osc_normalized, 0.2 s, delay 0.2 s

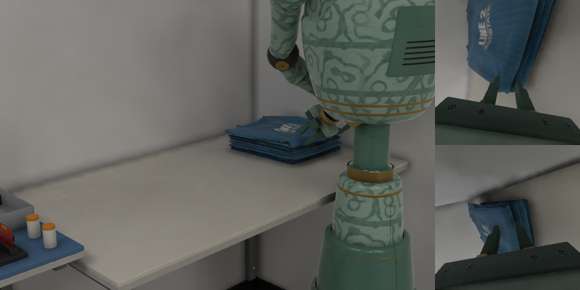R 452 -214 100, 72 19 -67, -63 -22 -74, 32. L 393 -38 98, 72 19 -67, -63 -22 -74, 32. Base. Camera -1266 1029 614, 88 -39 -27, -41 -91 -2

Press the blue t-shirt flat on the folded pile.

[-0.039, 0.004, 0.120, -0.011, 0.021, 0.000, 0.41, -0.039, 0.002, 0.117, -0.012, 0.036, 0.002, 0.42, 0.000, 0.000, 0.000]
